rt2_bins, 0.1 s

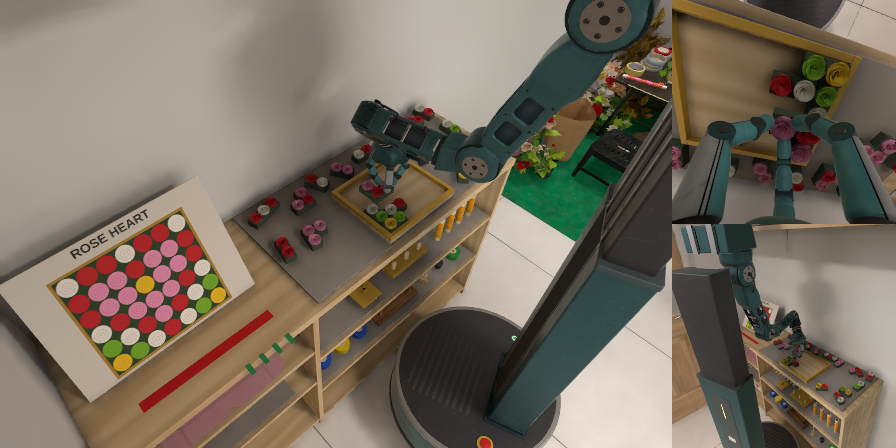R 412 -95 862, 1 0 -100, 58 81 1, 25, tips 0 -22 152, 17 10 152, -18 11 153. Base. Camera 129 765 1731, 29 -58 -76, -89 -45 0

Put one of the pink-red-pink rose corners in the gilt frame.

0 127 127 128 128 129 128 238 128 128 128 128 128 128 128 128 128 128 128 128
